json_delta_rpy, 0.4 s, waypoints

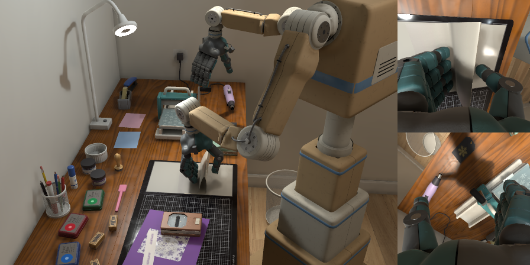R 644 33 231, 0 0 -100, 0 100 0, 156, tips 0 -96 181, 43 93 184, 14 93 184, -14 93 184, -43 93 184. L 308 383 50, -14 -16 -98, -66 -72 22, 54, tips 0 41 181, 43 -39 184, 14 -39 184, -14 -39 184, -43 -39 184. Camera -663 1232 1017, 65 -55 -53, -65 -76 0

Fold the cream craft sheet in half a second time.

{"right": {"position": {"x": -0.3, "y": 0.1, "z": 0.0}}, "left": {"position": {"x": 3.8, "y": 3.6, "z": 0.7}, "rotation": {"roll": 1.5, "pitch": -1.3, "yaw": 0.0}, "grip": 0.42, "thumb": {"thumb_x": 0.0, "thumb_y": 8.1, "thumb_z": 0.0}, "index": {"index_x": 0.0, "index_y": -5.9, "index_z": 0.0}, "middle": {"middle_x": 0.0, "middle_y": -5.9, "middle_z": 0.0}, "ring": {"ring_x": 0.0, "ring_y": -5.9, "ring_z": 0.0}, "little": {"little_x": 0.0, "little_y": -5.9, "little_z": 0.0}}}
